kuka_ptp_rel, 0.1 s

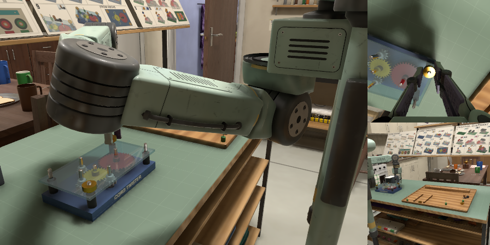R joints -68 105 78 120 71 92 -77, 624 37 80, 0 -1 -100, 40 -92 1, 25. Torso joints 601. Base. Camera 127 559 384, 44 -82 -36, -88 -47 0

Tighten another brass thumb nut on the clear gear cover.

PTP_REL {A1 0.14, A2 -1.86, A3 -1.20, A4 0.17, A5 1.05, A6 1.51, A7 10.60}
GRIP(14.8)
SET_torso({t1 -1.0})
